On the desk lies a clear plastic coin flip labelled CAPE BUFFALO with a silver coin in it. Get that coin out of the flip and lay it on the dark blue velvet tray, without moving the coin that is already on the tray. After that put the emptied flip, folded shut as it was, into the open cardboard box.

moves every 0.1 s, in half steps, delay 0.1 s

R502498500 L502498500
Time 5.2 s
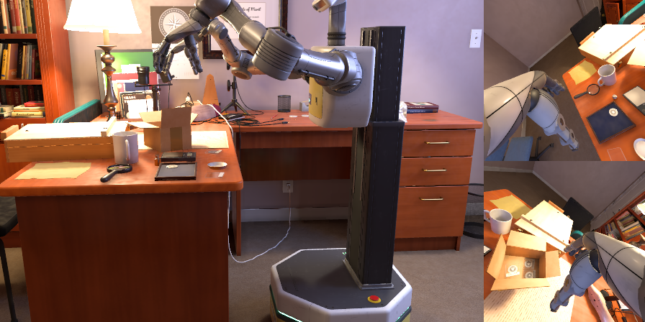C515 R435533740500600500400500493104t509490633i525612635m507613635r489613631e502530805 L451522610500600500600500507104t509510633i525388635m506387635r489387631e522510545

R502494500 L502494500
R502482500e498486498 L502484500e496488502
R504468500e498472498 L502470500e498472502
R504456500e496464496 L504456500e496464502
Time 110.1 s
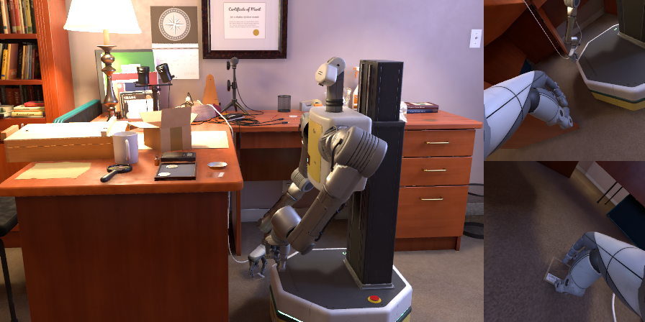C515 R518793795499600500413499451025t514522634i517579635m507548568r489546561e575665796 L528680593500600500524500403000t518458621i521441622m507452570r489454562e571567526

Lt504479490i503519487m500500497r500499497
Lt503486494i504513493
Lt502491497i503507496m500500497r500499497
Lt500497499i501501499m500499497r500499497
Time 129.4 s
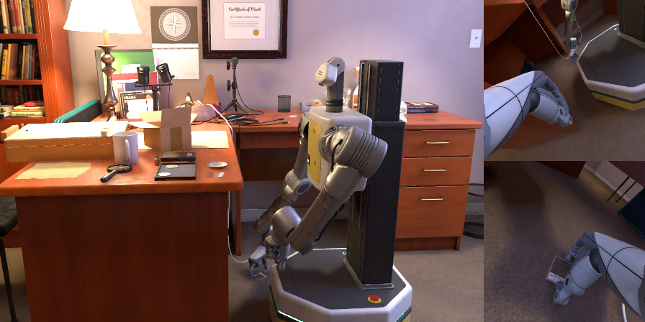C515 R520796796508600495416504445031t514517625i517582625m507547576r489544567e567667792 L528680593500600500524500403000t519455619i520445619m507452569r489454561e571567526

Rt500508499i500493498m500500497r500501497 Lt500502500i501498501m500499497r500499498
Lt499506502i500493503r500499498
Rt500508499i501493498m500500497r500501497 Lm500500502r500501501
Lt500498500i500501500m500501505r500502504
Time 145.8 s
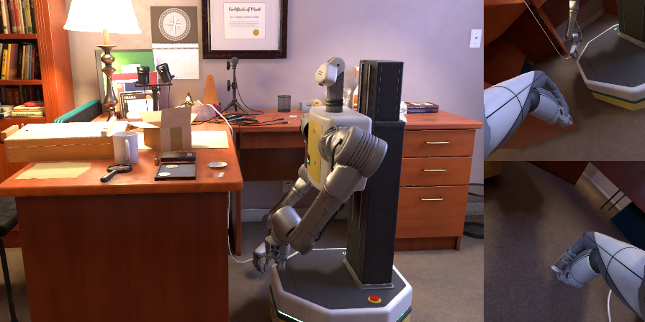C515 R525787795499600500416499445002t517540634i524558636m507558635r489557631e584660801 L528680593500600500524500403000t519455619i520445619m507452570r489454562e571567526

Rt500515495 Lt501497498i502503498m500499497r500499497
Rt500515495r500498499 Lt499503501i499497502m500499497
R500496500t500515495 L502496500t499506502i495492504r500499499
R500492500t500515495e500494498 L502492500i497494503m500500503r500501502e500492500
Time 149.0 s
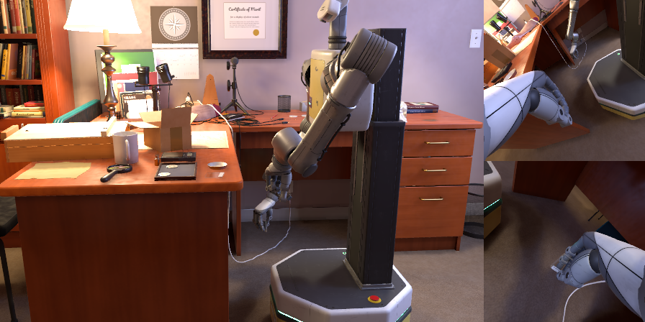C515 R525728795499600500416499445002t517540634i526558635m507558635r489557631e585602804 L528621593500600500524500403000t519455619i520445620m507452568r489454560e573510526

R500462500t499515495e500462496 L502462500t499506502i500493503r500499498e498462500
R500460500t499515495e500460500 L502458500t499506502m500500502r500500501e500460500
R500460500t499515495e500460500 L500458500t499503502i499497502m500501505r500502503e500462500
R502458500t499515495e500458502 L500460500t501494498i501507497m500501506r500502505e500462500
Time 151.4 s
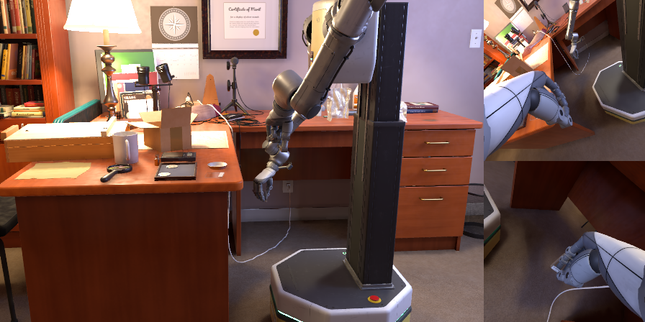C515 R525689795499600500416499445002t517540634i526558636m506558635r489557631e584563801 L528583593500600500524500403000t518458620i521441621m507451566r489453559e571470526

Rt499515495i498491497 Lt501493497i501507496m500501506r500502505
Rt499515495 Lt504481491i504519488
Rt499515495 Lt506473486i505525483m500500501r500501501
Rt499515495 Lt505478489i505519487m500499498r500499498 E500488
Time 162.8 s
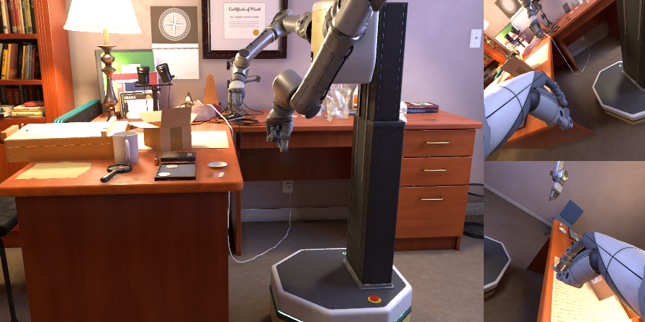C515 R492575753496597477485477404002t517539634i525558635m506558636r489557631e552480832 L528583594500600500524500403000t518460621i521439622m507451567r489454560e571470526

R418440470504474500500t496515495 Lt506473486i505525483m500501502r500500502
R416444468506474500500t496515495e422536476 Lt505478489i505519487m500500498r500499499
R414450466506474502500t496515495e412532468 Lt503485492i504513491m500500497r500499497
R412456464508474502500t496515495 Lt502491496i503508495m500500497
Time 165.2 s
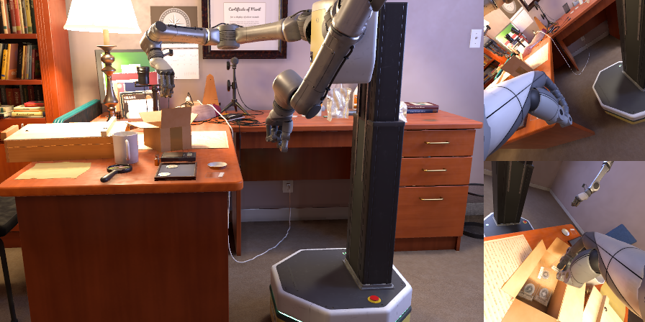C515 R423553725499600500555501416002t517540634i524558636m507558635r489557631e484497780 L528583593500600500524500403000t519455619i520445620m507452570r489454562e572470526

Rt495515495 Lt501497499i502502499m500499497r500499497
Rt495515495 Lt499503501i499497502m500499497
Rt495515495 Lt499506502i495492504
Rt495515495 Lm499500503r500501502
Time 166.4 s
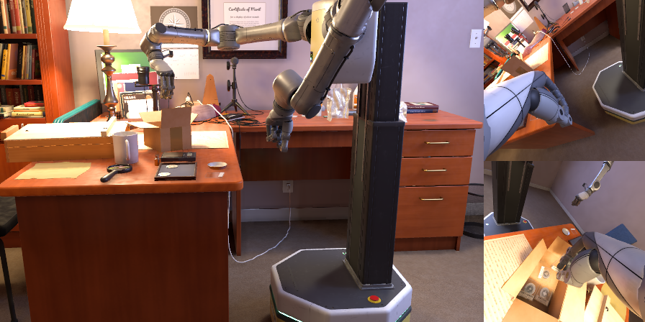C515 R423556725499600500555501416002t517540634i524558636m507558635r489557631e484498780 L528583593500600500524500403000t519455619i520445620m507452568r489454560e572470526

R500584500504498502500t495515495 Lt499506502i500493503r500499498
R500588502t495515495 Lt499506502m500500501r500500501
R502586500504500502500t495515494 Lt499503501i499497502m500501504r500501504
R502578500504500504500t495515494i499492497 Lt502489495i502511494m500501506r500502505
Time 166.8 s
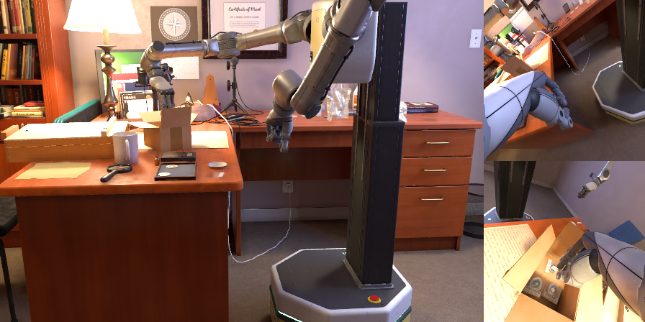C515 R422575725499600503556503417002t517540634i524558636m507558635r489557631e484506775 L528583593500600500524500403000t518461621i520439622m507451566r489453559e572470526

R502576502504500504500t495515495 Lt505477489i505522486m500501504
R502570502502500504500t495515495e498530472 Lt505475487i504523483m500499500r501500500
R502562502502500504500t495515495 Lt504481491i503517489m500500497r500499497
R502548502t495515495 Lt502488496i503511494
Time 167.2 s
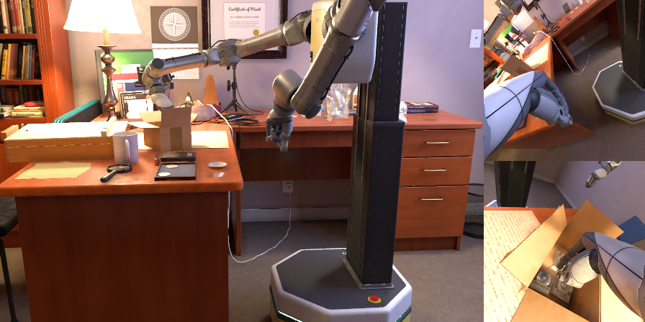C515 R422590725497600505556505417002t517540634i524558636m507558635r489557631e484514770 L528583593500600500524500403000t519455618i520445619m507452571r489455563e572470526

R504536502t495515495 Lt501494498i502506497m500499497r500499497
R504526502t495515495 Lt500500501i501500500m500499497r500499498
R504518500t495515495m500498499 Lt499506502i500495502m500499497r500499498
R502510500t495515495 Lt499506502i499495502m500500501r500500501
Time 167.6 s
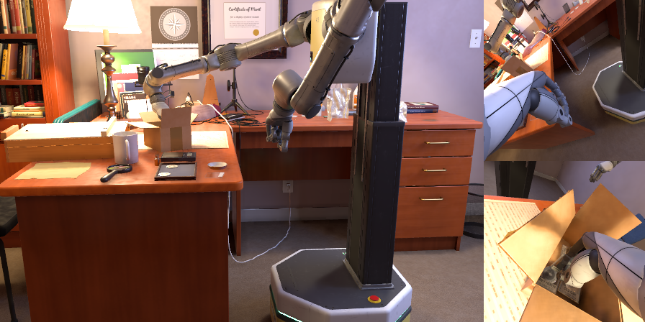C515 R422599725497600505556506417002t517540634i524558636m507558635r489557631e484519766 L528583593500600500524500403000t519456620i521443621m507451566r489453559e572470526

R502502502t495515495 Lt499503501i499497501m500501504r500501503
Rt495515495m499497499 Lt502489495i502511494m500501506r500502505
Rt495515495 Lt505477489i505521486m500501504r500501503
Rt495515495 Lt505475487i504523484m500500501r500500501
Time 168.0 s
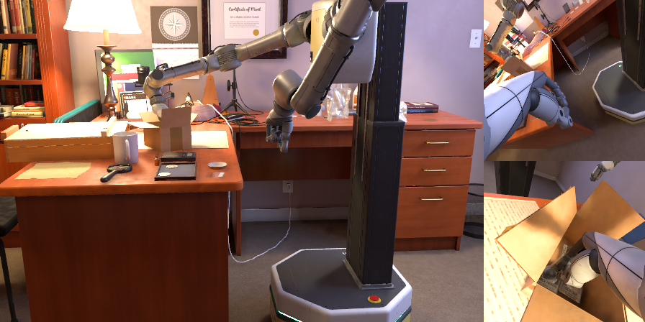C515 R422600725496600505556507417002t517540634i524558636m507558635r489557631e484520765 L528583593500600500524500403000t518458620i521442621m507452569r489454562e572470526

Rt495515495 Lt504482491i503516489m500500497r500499497
Rt495515495 Lt502488495i503511494
R502496502t495515495 Lt501493498i502505498m500500497
Rt495515495 Lt500499500i501500500m500499497r500499498
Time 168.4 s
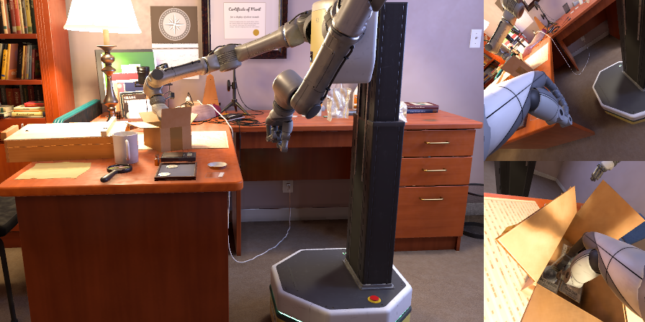C515 R422600725496600506556507417002t517540634i524558636m506558636r489557631e484520765 L528583593500600500524500403000t519455619i520445619m507452568r489454560e572470526

Rt495515495 Lt499505502i500494503m500499497r500499498
R504498502t495515495 Lt499506502i499494503m500499500r500499500
Rt495515495 Lt499504501i499497502m500501504r500501503
Rt495515495 Lt502489496i502511494m500501506r500502505
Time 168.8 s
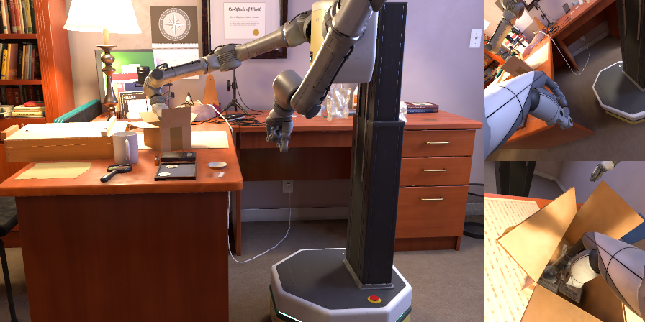C515 R422600725496600506556507417002t517540634i524558636m506558636r489557631e484519766 L528583593500600500524500403000t518460621i521439622m507451566r489453559e572470526

Rt495515495 Lt505477489i505522485m500501504r500502503
Rt495515494 Lt505475487i504523484m500499500r500500501
Rt495515494 Lt504482491i503516489m500500497r500499497
Rt495515495 Lt502488495i503510494m500500497
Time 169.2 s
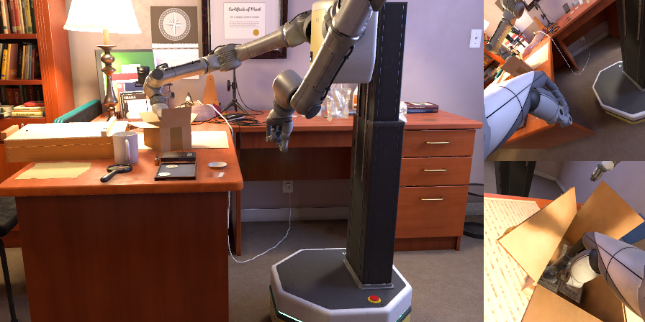C515 R422600725496600506556507417002t517540634i524558636m506558636r489557631e484519766 L528583593500600500524500403000t519455619i520445619m507452570r489454563e572470526

Rt495514495 Lt501494498i502505498m500499497
Rt495514495 Lt500501500i501499501m500499497r500499498
Rt495515495i499492497 Lt499506502i500494503m500499497r500499498
Rt495515495 Lm500500501r500500501
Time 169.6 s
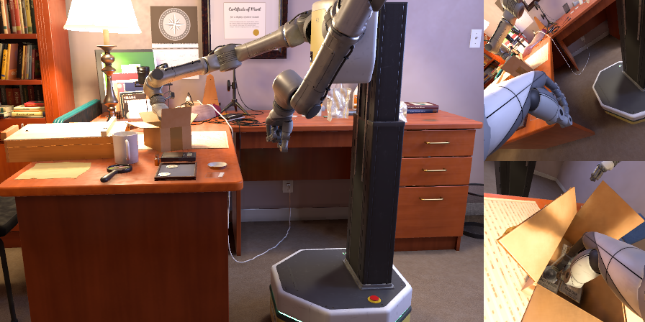C515 R422600725496600506555507417002t517540634i524558636m506558636r489557631e484519766 L528583593500600500524500403000t519457620i521444621m507451566r489453559e572470526

Rt495515495 Lm500501504r500501503
Rt495515495 Lt502491496i502509495m500501506r500502505
Rt495515495 Lt504479490i504520487m500501504
Rt495515495 Lt505474487i504524484m500500501r500500501
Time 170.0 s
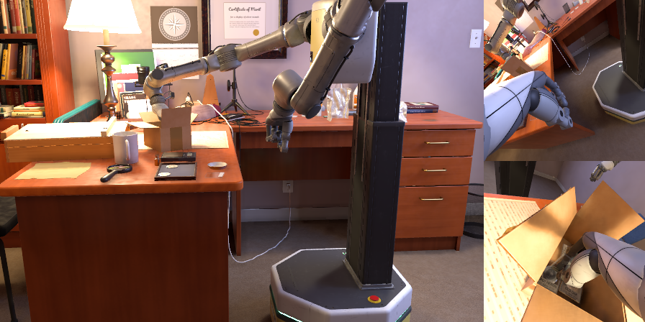C515 R422600725496600506556507417002t517540634i525558636m506558636r489557631e484519766 L528583593500600500524500403000t519456619i522444620m507452570r489454563e572470526

Rt495515495 Lt504480490i503518488m500500497r500499497
Rt495515495 Lt503486494i504512493r500499497
Rt495515495 Lt501492497i502506496m500500497r500499497
Rt495515495 Lt500498500i501501500m500499497r500499498
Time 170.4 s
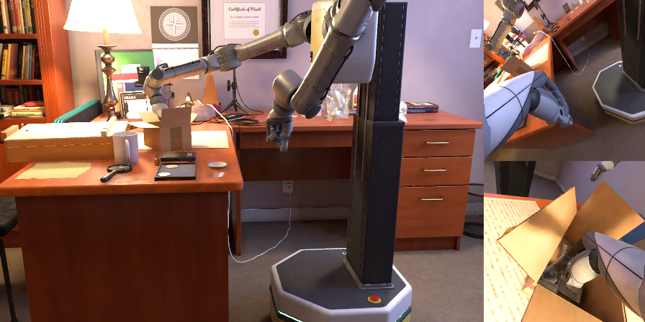C515 R422600725496600506556507417002t517540634i525558636m506558636r489557631e484519766 L528583593500600500524500403000t519455619i520445619m507452569r489454561e572470526

Rt495515495 Lt499504502i500495503m500499497r500499498
Rt495515495 Lt499506502i499494503m500499500r500500499
Rt495515495 Lm500501503r500501502
Rt495515495 Lt501496499i501504498m500501506r500502505
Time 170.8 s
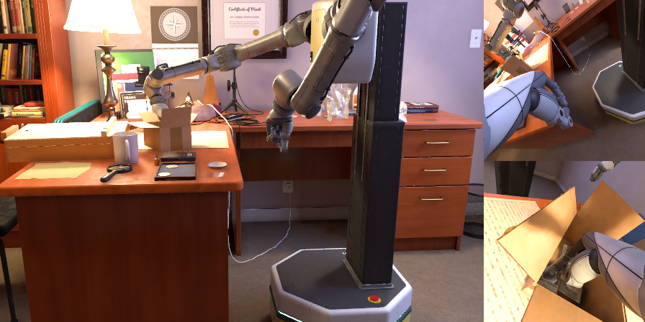C515 R422600725496600506556507417002t517540634i525558636m506558636r489557631e484519766 L528583593500600500524500403000t518459621i521441622m507451566r489453559e572470526

Rt495515495 Lt504483492i503517490m500501505
Rt495515494 Lt506473486i505525482m500500502r500500502
Rt495515494 Lt505478488i505520486m500500499r500499499
Rt495515495 Lt503484492i504514491m500500497r500499497
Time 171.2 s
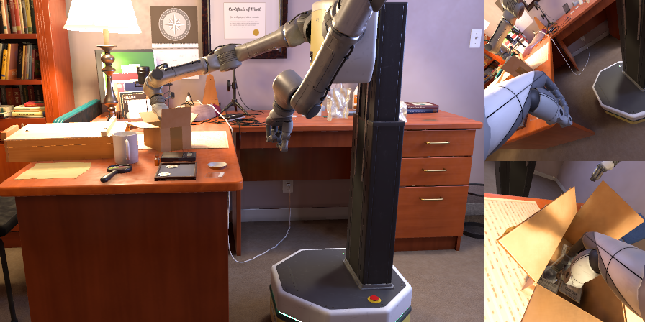C515 R422600725496600506556507417002t517540634i525558636m506558636r489557631e484519766 L528583593500600500524500403000t519455619i520445619m507452571r489455563e572470526

Rt495515495 Lt502490496i502508495
Rt495515495 Lt501496498i502503498m500500497r500499497
Rt495515495 Lt499502501i500497502m500499497
Rt495515495 Lt499506502i498493503r500499498
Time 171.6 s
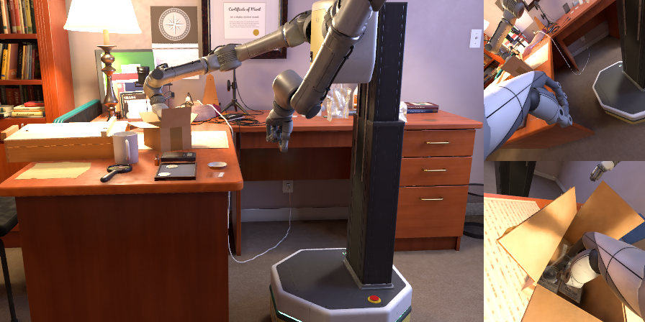C515 R422600725496600506556507417002t517540634i525558636m506558636r489557631e484519766 L528583593500600500524500403000t519456619i523445620m507452567r489453560e572470526

Rt495515495 Lm500500501r500501501
Rt495515495 Lt499502501i499498501m500501504r500502504
Rt495515495 Lt502488496i501512494m500501506r500502505
Rt495515495 Lt505477489i504522486m500500504r500501503
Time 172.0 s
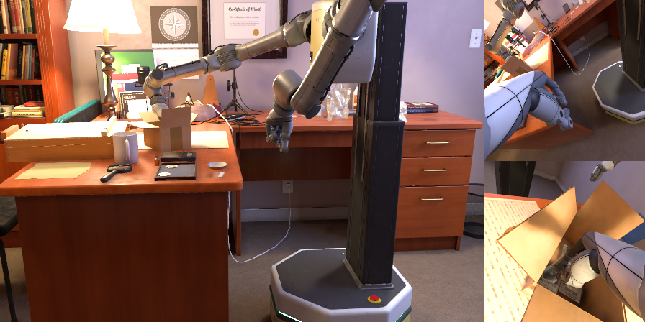C515 R422600725496600506555507417002t517540634i525558636m506558636r489557631e484519766 L528583593500600500524500403000t518461621i521439622m507452568r489454560e572470526

Rt495515495 Lt506474487i505523484m500499500r500499500
Rt496511496i499494498m500498499r500499500 Lt504479489i504519487
R502500502t499504499i500498499m500499500 Lt502490495i502508496m500500501r500500501
Rt500499500i500501500m500501500r500501500 Lt497514506i498482508r500502505
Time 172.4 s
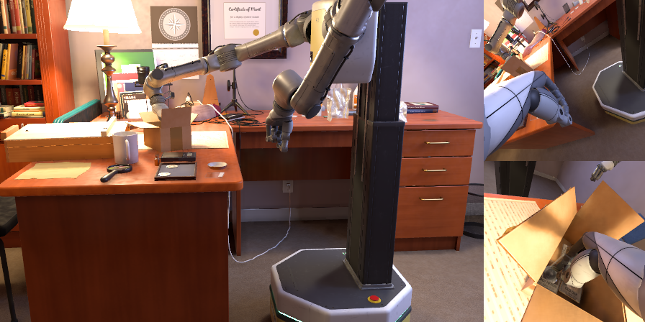C515 R422600725496600506556507417002t517540634i525558636m506558636r489557631e484519766 L528583593500600500524500403000t519455619i520445620m507452570r489454562e572470526

R504500500 Lt494533509i496464510m500500507r500503508
R506498498t500499500i500501500m500501500r500501500 Lt493536509i495462509m499500507r500502507
R508496496498500498500i500501500m500501500r500501500 Lt495526504i497477503m499500506
R506496496t500498500i500503500m500503500r500503500 Lt498510501i499493501m500501504
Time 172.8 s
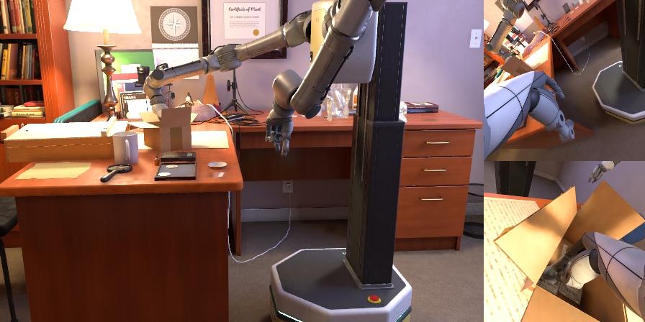C515 R422600724497600505556506417006t516538635i525560636m506559636r489558632e484520766 L528583593500600500524500403039t513486629i517409630m507452578r489457571e572470526

R506498496t499494500i500508500m500508500r500509500 Li499500500
R506498496498500500500t499492500i500510500m500511500r500509499 Li500502500
R506496498t498490500i500512500m500512500r500510499 Lt500499500i500502500
R506496498498500498500t498490500i500511500m500511500r500511500 Lt500498500i500502500
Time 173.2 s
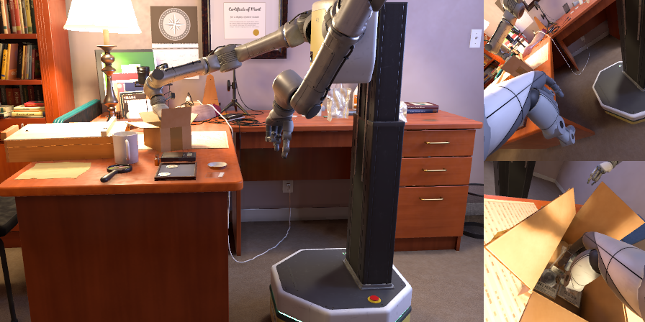C515 R423600723497600504556505417021t515531635i525568636m506568636r489567631e484520766 L528583593500600500524500403045t512491629i516408630m507453580r489457571e572470526

R506498496t498489500i500511500m500511500r500513501
R506498496498500500500t498489500i500511500m500511500r500514501
R506496496498500500500t498489500i500511500m500511500r500513500 Li500501500
R506496496t499491499i500509500m500509500r500510500
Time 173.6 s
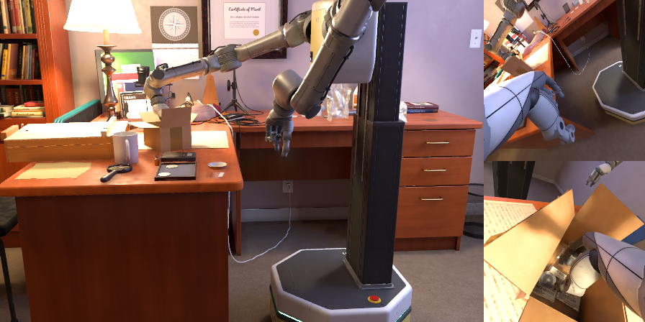C515 R424600722498600503556504417048t513518635i525583636m506583636r489583632e485520766 L528583593500600500524500403042t513489630i516409630m507453580r489457571e572470526

R506496496498500498500t499495499 Lt500499500i500501500
R506498498
R506496496498500500500
R508496496498500500500
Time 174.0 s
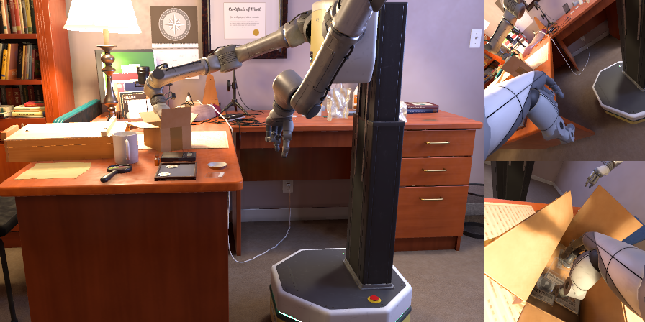C515 R424599721499600502556502417061t512512634i525589636m506589636r489590632e485520766 L528583593500600500524500403040t513488630i516410631m507453580r489457571e572470526

R506496498
R506498498498500498500
R506498496
R506496496498500500500
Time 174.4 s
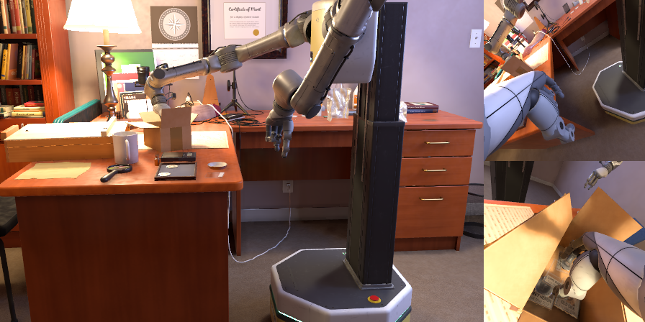C515 R425599720500600501556500417062t512512634i525590636m506590636r489590632e485521766 L528583593500600500524500403040t513488630i516410631m507453580r489457571e572470526

R504488500498500500500
R502480502
R502466504
R502452504e494474514
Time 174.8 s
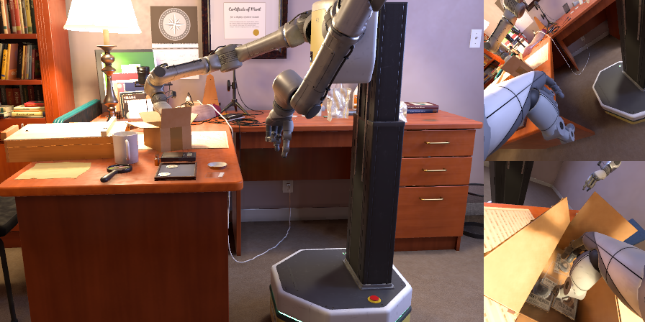C515 R426596719500600500556500417062t512512634i525590636m506590636r489590632e485520768 L528583593500600500524500403040t513488630i516410631m507453580r489457571e572470526

R500436504e494464518
R498424506e494462516
R498416508e494460516
R498416508e496458514
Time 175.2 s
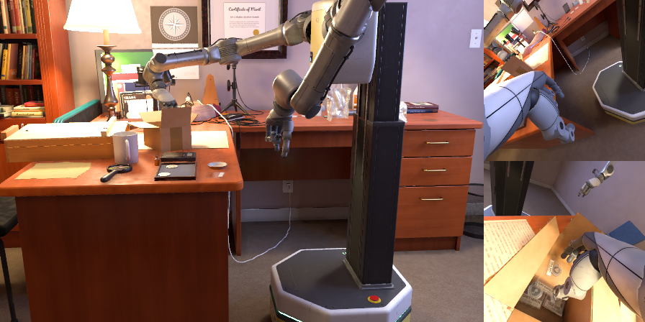C515 R425582720500600500556500417062t512512634i525590636m506590636r489590632e485513773 L528583593500600500524500403040t513488630i516410631m507453580r489457571e572470526

R498412508
R496410510
R496410510
R496412510
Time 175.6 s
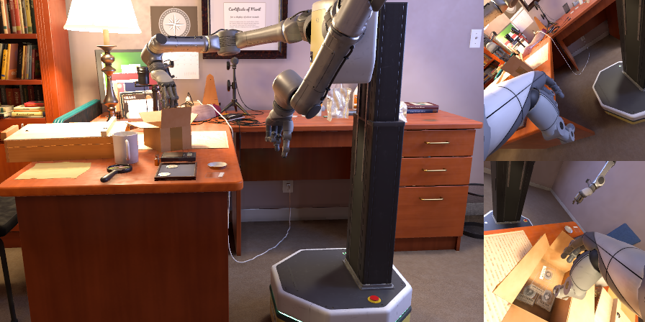C515 R424563722500600500556500417062t512512634i525590636m506590636r489590632e484503777 L528583593500600500524500403040t513488630i516410631m507453580r489457571e572470526

R498424510e494458500
R498438508
R500464504
hold
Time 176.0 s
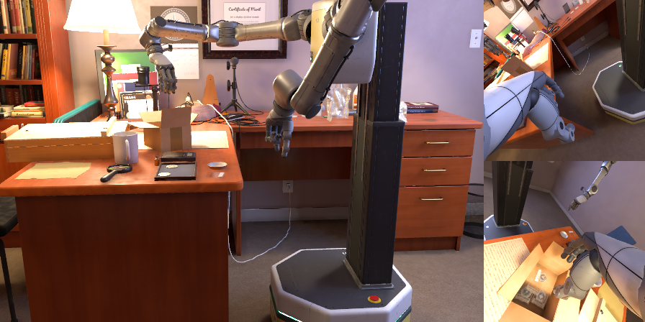C515 R423549723500600500556500417062t512512634i525590636m506590636r489590632e484495779 L528583593500600500524500403040t513488630i516410631m507453580r489457571e572470526

hold
hold
hold
hold
